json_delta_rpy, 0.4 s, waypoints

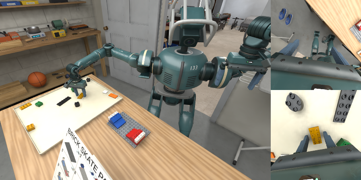R 200 -650 17, 0 0 -100, 8 -100 0, 50. L 296 192 321, 0 0 -100, 0 -100 0, 110. Base. Camera 825 -71 626, -77 -21 -60, -26 97 0

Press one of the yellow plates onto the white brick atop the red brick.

{"right": {"position": {"x": 0.1, "y": 0.0, "z": 0.3}, "rotation": {"roll": 0.4, "pitch": 0.2, "yaw": 0.5}, "grip": 0.11}, "base": {"forward": -0.1, "left": -0.2, "turn_left": 0.0}}
